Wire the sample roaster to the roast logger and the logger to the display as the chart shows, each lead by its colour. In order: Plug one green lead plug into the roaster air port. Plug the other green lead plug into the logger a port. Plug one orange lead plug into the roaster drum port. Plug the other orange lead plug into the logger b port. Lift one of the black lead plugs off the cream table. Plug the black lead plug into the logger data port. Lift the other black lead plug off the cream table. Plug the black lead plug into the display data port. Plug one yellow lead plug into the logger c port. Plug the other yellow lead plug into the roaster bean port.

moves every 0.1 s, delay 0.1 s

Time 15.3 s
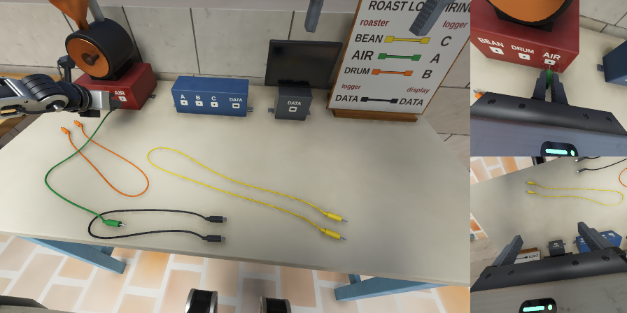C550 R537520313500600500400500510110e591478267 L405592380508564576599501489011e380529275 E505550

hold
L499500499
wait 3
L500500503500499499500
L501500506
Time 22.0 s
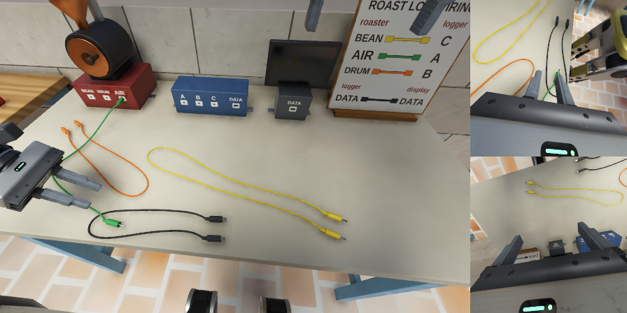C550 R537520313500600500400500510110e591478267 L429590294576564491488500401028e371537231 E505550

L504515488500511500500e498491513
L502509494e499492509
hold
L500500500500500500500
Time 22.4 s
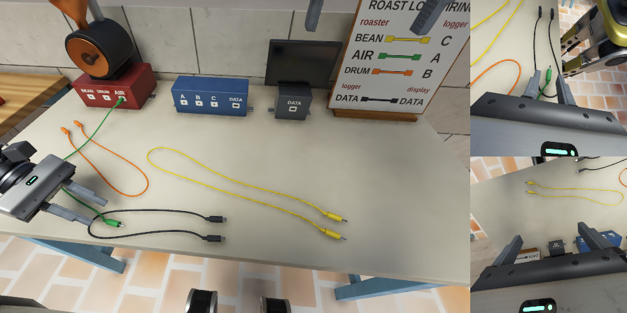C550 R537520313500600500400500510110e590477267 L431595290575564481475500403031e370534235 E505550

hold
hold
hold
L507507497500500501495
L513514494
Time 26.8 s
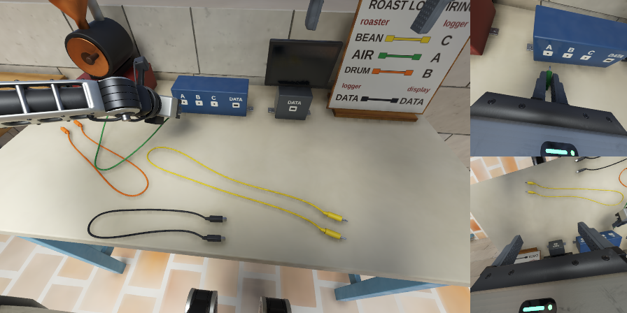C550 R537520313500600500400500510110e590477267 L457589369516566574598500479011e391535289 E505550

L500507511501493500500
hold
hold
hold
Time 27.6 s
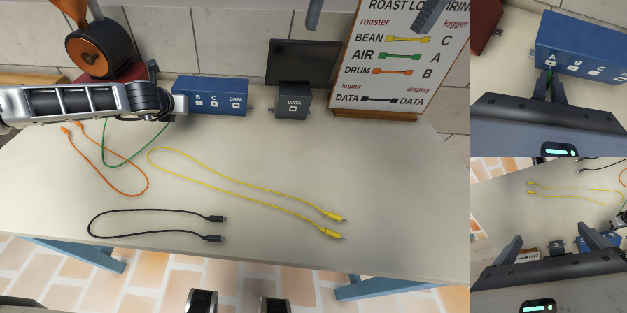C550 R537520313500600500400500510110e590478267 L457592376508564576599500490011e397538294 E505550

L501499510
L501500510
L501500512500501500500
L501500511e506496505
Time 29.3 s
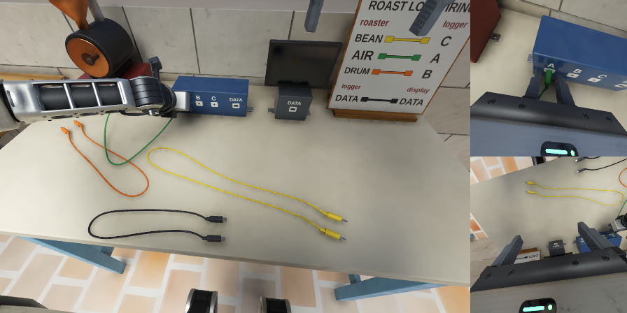C550 R537520313500600500400500510110e591478267 L458593380508565576599500489028e399538296 E505550

L499491492
L496482485500499500500
L485477481500495500500
L474481482499491500500
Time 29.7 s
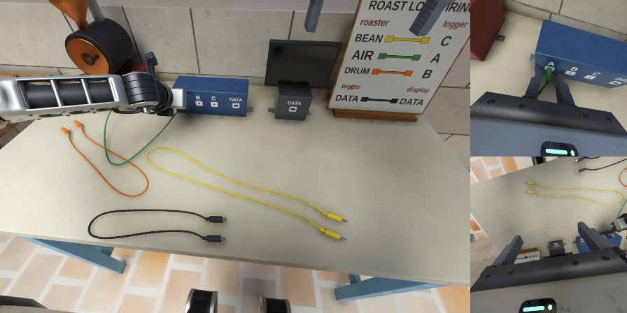C550 R537520313500600500400500510110e591478267 L456588376507564576600500491028e396536294 E505550

L462489488500487500500
L454498493500484500500e486497485
L451502496500482500500e488496487
L451502497500482500500
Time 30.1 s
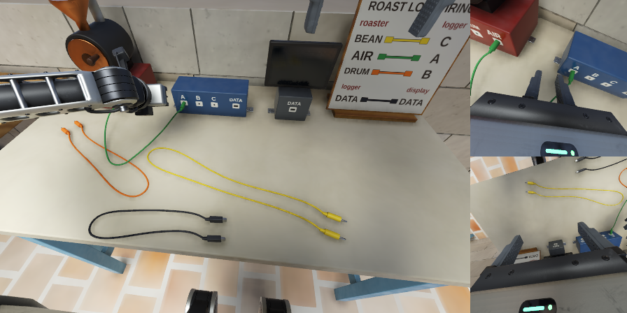C550 R537521313500600500400500510110e591478267 L440584371491565576599500511028e389535287 E505550

L451502497500482500500
L450502497500482500500
L450502497500482501500
L451502497500483501500
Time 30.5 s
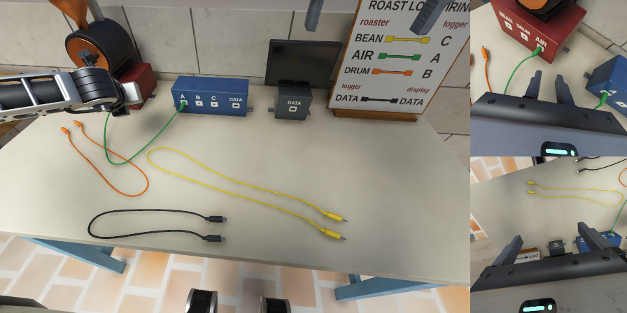C550 R537520313500600500400500510110e591478267 L418585370472564571593500537028e385534282 E505550

L452502497500483500500
L452502497500482500500e495497493
L452503497500482500500e498498497
L453505497500482500500e499501498
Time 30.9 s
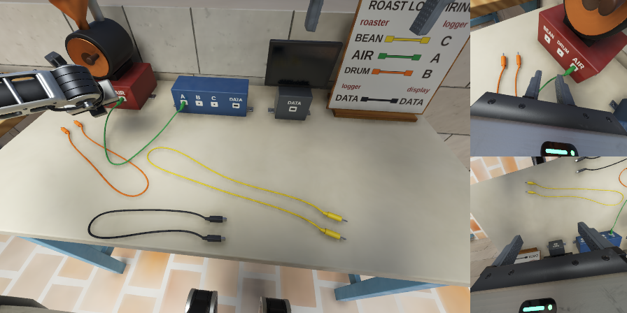C550 R537520313500600500400500510110e591478267 L397585369454564561580500560028e382534278 E505550

L456512497500482500500e502503503
L462516497500483501503
L473518498500487501500
L482517498500491500500
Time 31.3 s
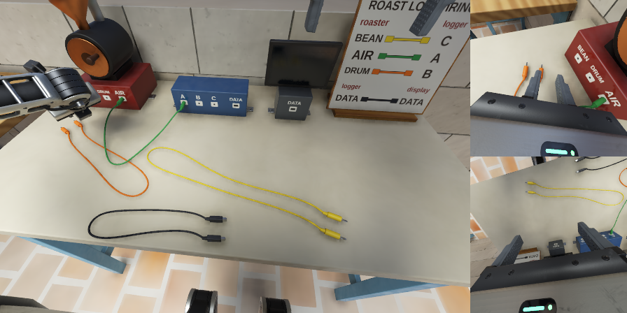C550 R537520313500600500400500510110e591478267 L378592368439564546561501579031e383536279 E505550

L491511499500495500500
hold
hold
hold
hold
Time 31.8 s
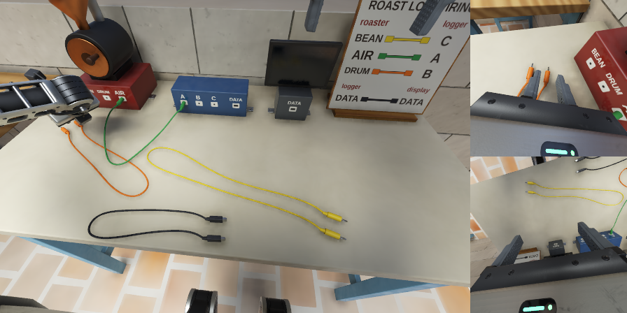C550 R537520313500600500400500510110e591478267 L376595367437564544557501582031e384537280 E505550

hold
L495508504500501500495
L491515507
L492519505500501499500
L496516502
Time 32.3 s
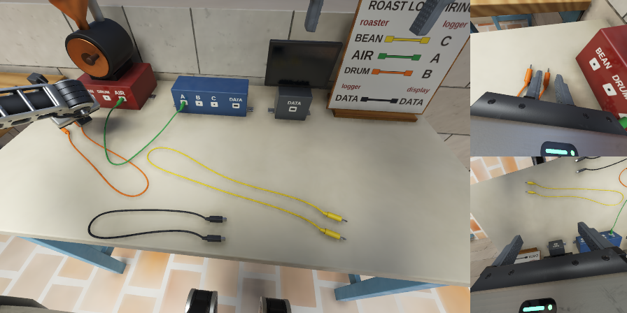C550 R537520313500600500400500510110e591478267 L374600369438565544558500581026e385539281 E505550

L499509500
L500503500
hold
L500500500500500500474
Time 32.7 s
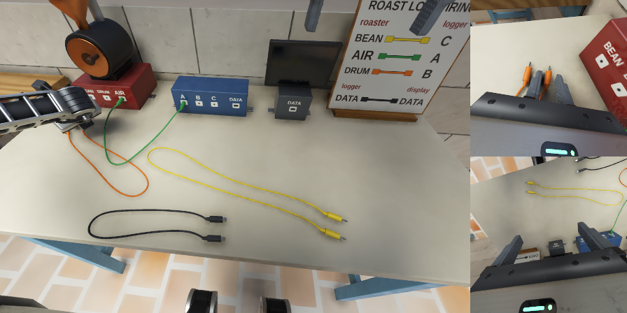C550 R537520313500600500400500510110e591478267 L373602369438565545559500581026e385540282 E505550

hold
hold
hold
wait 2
L502488502500503500500
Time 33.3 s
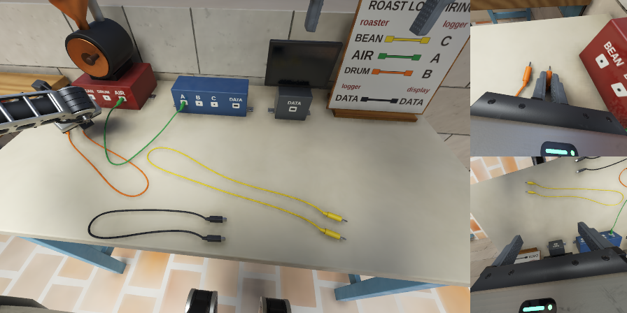C550 R537520313500600500400500510110e591478267 L373602369438565545559500581011e385540282 E505550

L506476504500506500500
L509473503500511500500
L511478503500516500500
L511484503500518500500
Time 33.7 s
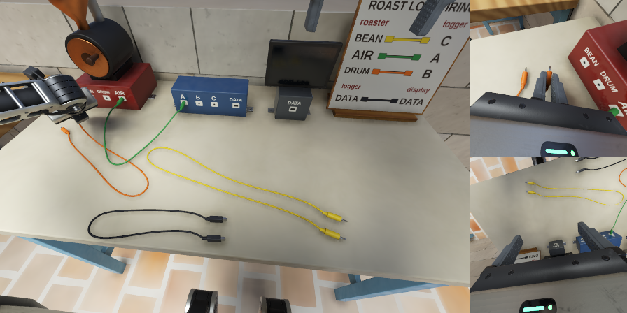C550 R537520313500600500400500510110e591478267 L376594371444565552568500573011e383537279 E505550

L512488502500518500500
L511492501500518500500
L511495501500518500500
L511497502500518500500
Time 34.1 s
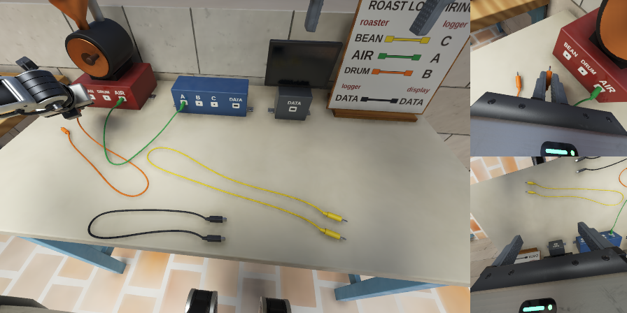C550 R537520313500600500400500510110e591478267 L382589371462565566587500549011e378534270 E505550

L511497502500518500500
L511498502500518500500
L510499503500518499500
L510500505500518499500
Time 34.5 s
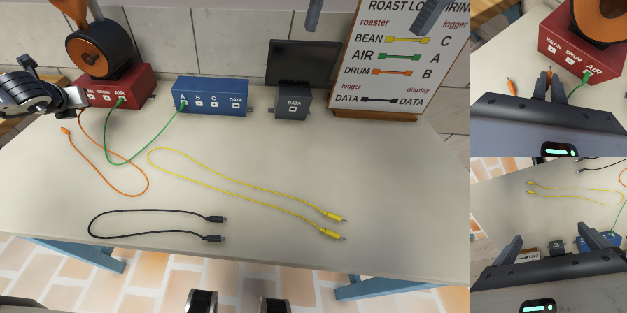C550 R537520313500600500400500510110e591478267 L387588373481565574597500524011e376533266 E505550

L510501506500518500500
L510505510500518500500e502497506
L509508515500517500500e505498513
L507510518500514500500e507500516
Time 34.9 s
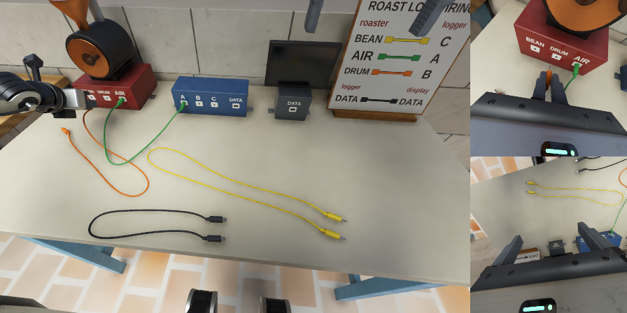C550 R537521313500600500400500510110e591478267 L390590376499565576600500502011e376533266 E505550

L504511517500509500500e508503516
L502506511500505500500e506502512
hold
L500500500
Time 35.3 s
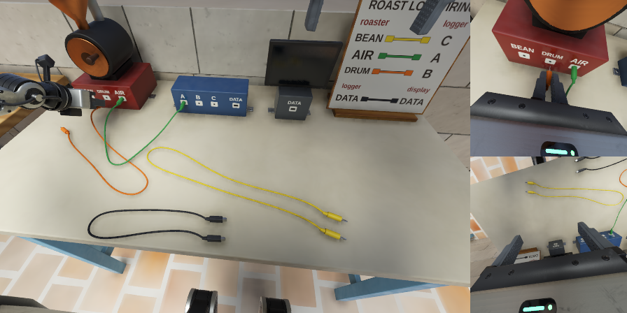C550 R537520313500600500400500510110e591478267 L392593382508565576599499489011e379533272 E505550

hold
hold
hold
L499500504501499501500
L499501507
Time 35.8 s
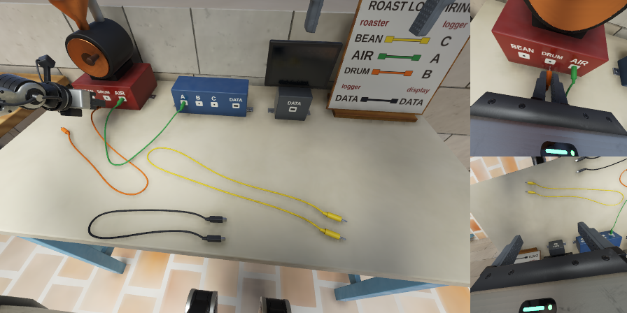C550 R537521313500600500400500510110e591478267 L392593382508565576599500490011e379533272 E505550

L500501509
L501500509
L501500510
L501500511
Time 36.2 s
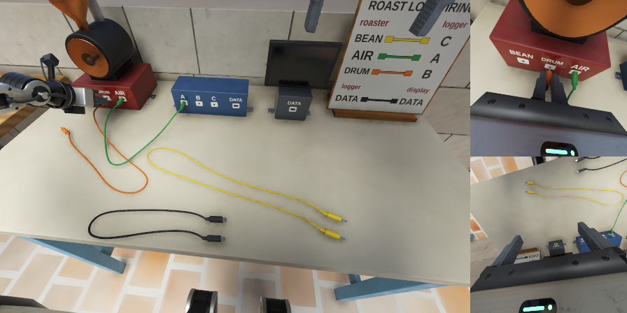C550 R537521313500600500400500510110e591478267 L392593386507565576600500490011e381534276 E505550

L501500512
L501500511
L501499511
L501499509
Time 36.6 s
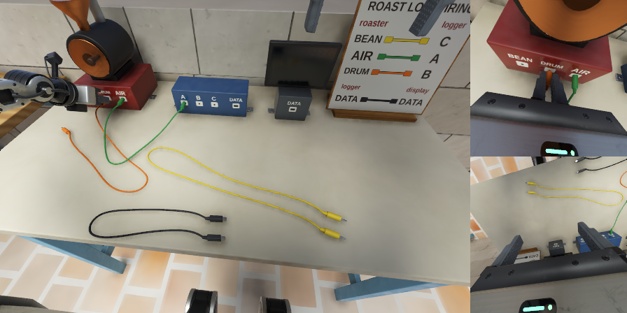C550 R537520313500600500400500510110e591478267 L392593388507566575600500490011e382535279 E505550

L500499505
L500499499
L500499498
hold
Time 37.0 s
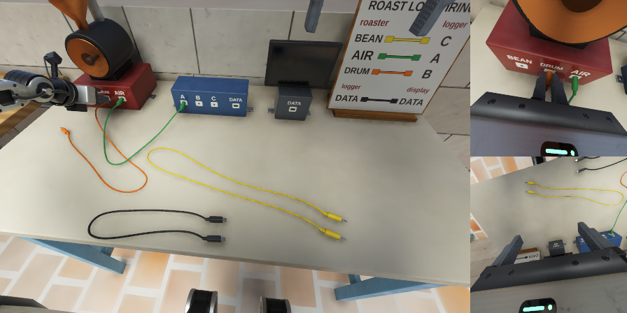C550 R537521313500600500400500510110e591478267 L392593387507565576600501490011e382535277 E505550

hold
L500499499500500500517
hold
hold
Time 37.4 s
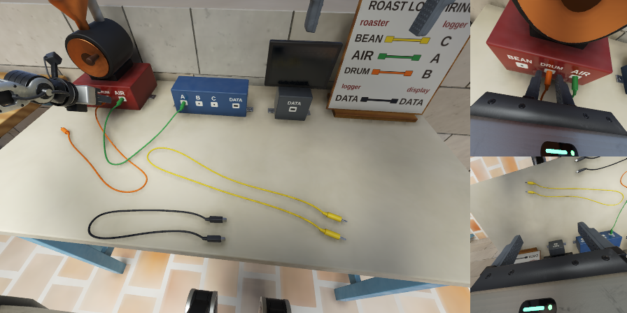C550 R537521313500600500400500510110e591478267 L392593387507564576600501490028e382535277 E505550

hold
hold
hold
L499490491
L497481481500499500500
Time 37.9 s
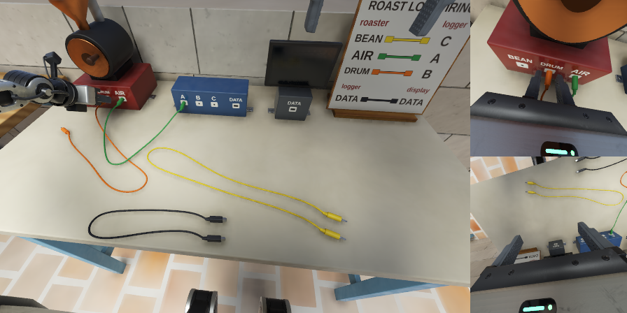C550 R537521313500600500400500510110e591478267 L392592386507565576600501490028e381534276 E505550

L493480476500492500500
L490488475500486500500
L487497480500482500500
L486502484500481499500
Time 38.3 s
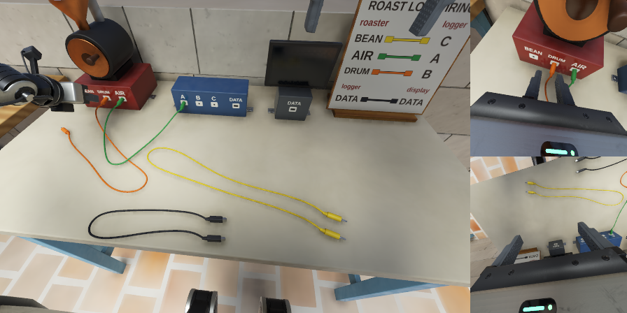C550 R537521313500600500400500510110e591478267 L388586377496564576600501504028e376532268 E505550

L487506487500481499500
L487507488500481500500
L487507488501481500500
L488508487500480500500
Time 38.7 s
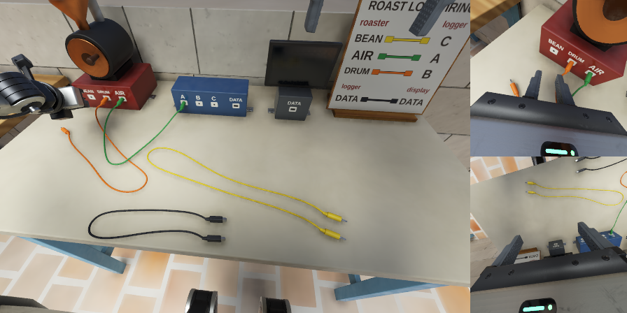C550 R537521313500600500400500510110e591478267 L382588370473564572594500535028e375533265 E505550

L487507488500480500500
L488507488500481500500
L487508487500481500500e503499508
L487508487500481500500
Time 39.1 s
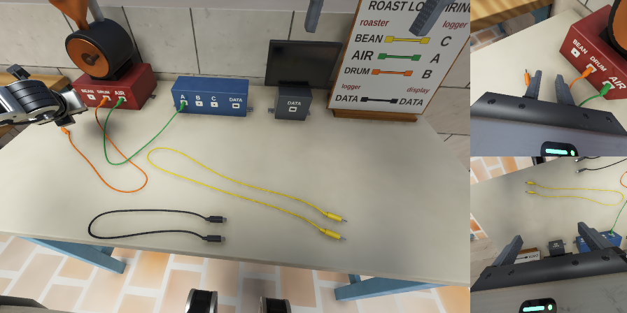C550 R537521313500600500400500510110e591478267 L377591366456564563582500558028e376534267 E505550

L487507488500481500500
L488508488500482500503
L490506490500485500500
L492504493500488500500
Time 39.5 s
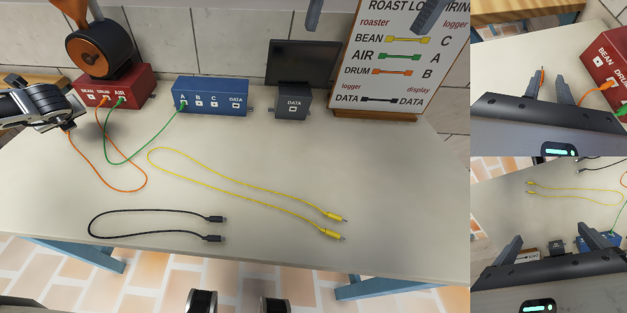C550 R537520313500600500400500510110e591478267 L371594360439564547561500579031e378534272 E505550

L496502496
hold
hold
hold
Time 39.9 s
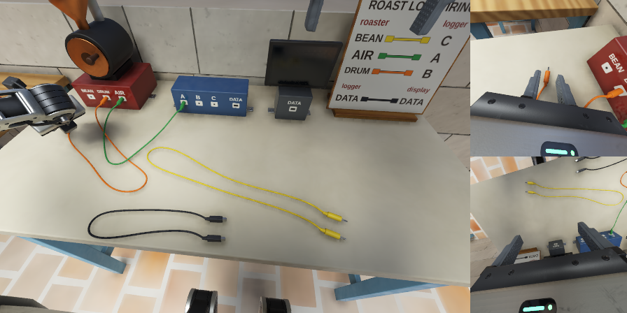C550 R537520313500600500400500510110e591478267 L370595359437564544557500582031e379535272 E505550

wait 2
L495508504499500500495
L491515507499501500500
L493518505
L497516502
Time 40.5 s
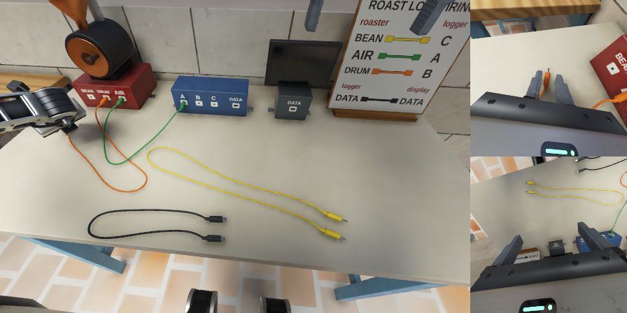C550 R537520313500600500400500510110e591478267 L368600361437564544558501582026e380536274 E505550

L499510501
hold
hold
L501499500500500499474
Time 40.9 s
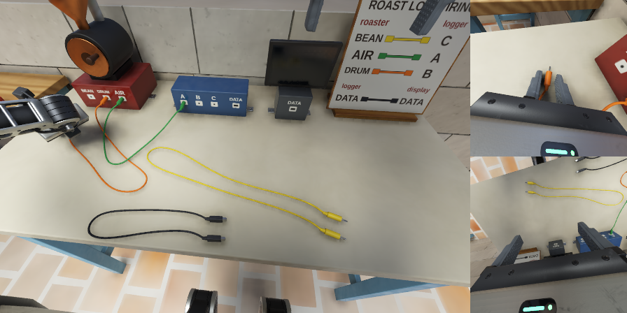C550 R537520313500600500400500510110e591478267 L367602361437564544558501582026e380537275 E505550

hold
L500500500
hold
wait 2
R495507497500505500495 L504486500500503500500
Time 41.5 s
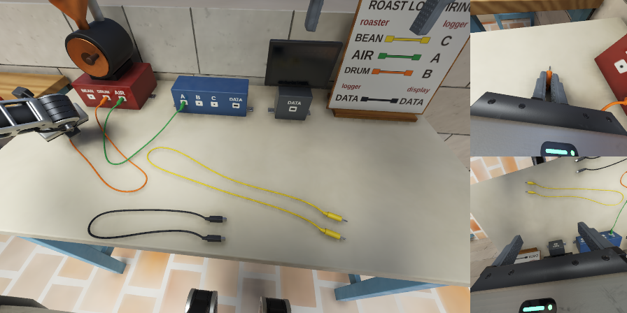C550 R537520313500600500400500510110e591478267 L367602361438565544558500582011e380537275 E505550

R490515493500510500486 L510473501500506500500
R485522490500514500500 L522470501500510500500
R482526489500517500491 L535475502500512500500
R481528488500519500500e491494500 L546484502500513500500
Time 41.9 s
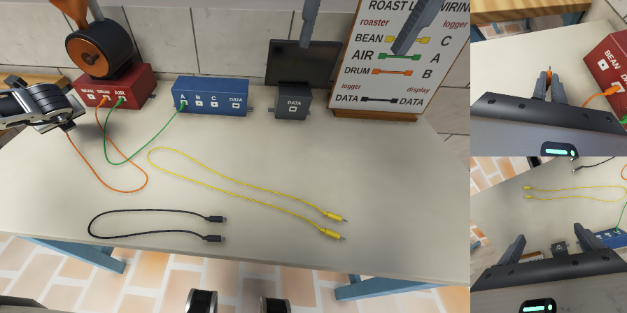C550 R532527310500600500403500525087e589477267 L374592361443565551566500575011e378534271 E505550

R481528488500519500491e489493500 L552493503500514500500
R481527487500519500500e488494501 L555498503500514500500e506498511
R481528488500519501492e487495503 L555499502500514500500e507498513
R481528488500519501500 L555498502500514500500e509500515
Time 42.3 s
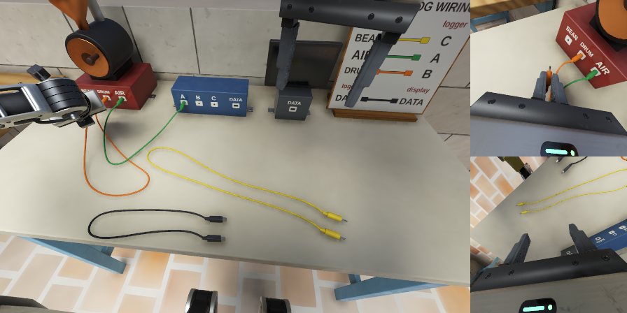C550 R525538305501600500413501549078e585475268 L394589362453565560579500562011e379534273 E505550

R480527487500518500491 L555498502500514500500e511501517
R480527488500518500500 L555498502500514500500
R481528488500519500491 L555498502500514500500
R481529488500519500500 L555498502500514500500
